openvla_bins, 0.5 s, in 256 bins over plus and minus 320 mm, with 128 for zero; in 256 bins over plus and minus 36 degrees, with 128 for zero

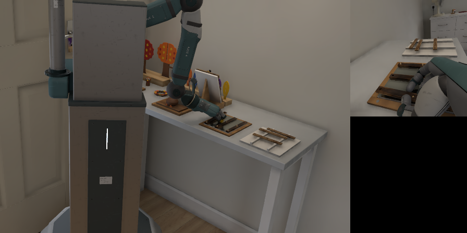R 184 3 1761, 42 42 80, 75 33 -57, 3, tips 17 34 106, 18 58 109, 7 44 65. Base. Camera 681, 9 -92 -39

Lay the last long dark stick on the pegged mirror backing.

128 129 128 128 129 128 0 128 127 128 128 129 128 128 128 128 128 128 128
